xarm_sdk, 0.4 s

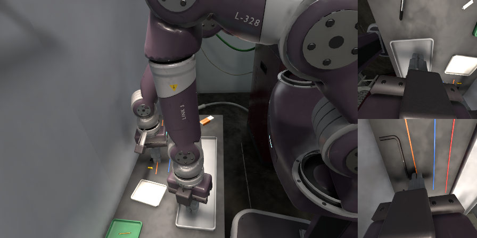R 488 33 13, 0 0 -100, -96 -29 0, 1. L 325 185 26, 1 1 -100, 99 -11 0, 5. Base. Camera 218 464 534, 30 -75 -59, -95 -29 -11
right.set_servo_cartesian([487.9, 33.3, 13.4, 179.8, -0.2, -73.4])
right.set_gripper_position(13)
left.set_servo_cartesian([324.7, 185.5, 26.3, 179.7, -0.3, 83.4])
left.set_gripper_position(45)
base.move(0.0, 0.0, 0.0)

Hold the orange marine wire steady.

right.set_servo_cartesian([487.8, 33.4, 13.5, 179.9, -0.2, -73.4])
right.set_gripper_position(23)
left.set_servo_cartesian([324.7, 185.4, 26.5, 179.7, -0.3, 83.5])
left.set_gripper_position(189)
